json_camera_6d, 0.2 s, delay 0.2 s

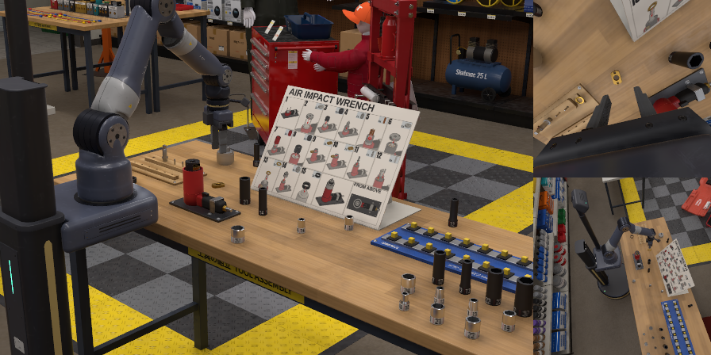R -145 -92 2410, 0 95 32, 48 28 -83, 44. Base. Camera 833, 0 -95 -33
{"arm": {"position": [-0.145, -0.092, 2.410], "rotation": [0.877, -0.153, 0.456, 0.481, 0.279, -0.831], "gripper": 0.044}, "base": [0.000, 0.000, 0.000]}

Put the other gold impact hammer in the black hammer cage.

{"arm": {"position": [-0.134, -0.030, 2.455], "rotation": [0.885, -0.149, 0.441, 0.465, 0.289, -0.837], "gripper": 0.044}, "base": [0.000, 0.000, 0.000]}
